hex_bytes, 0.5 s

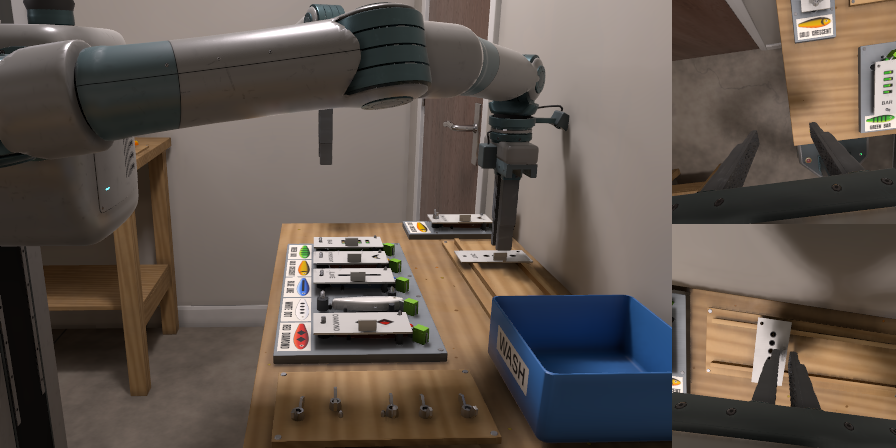R 273 303 934, 0 100 0, 4 0 -100, 15. L -21 215 1233, 0 100 0, 5 0 -100, 80. Base. Camera 350, 0 28 96, 100 0 0

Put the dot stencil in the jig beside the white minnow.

7FE8058C3800800800E268008008008008008005F5800800800
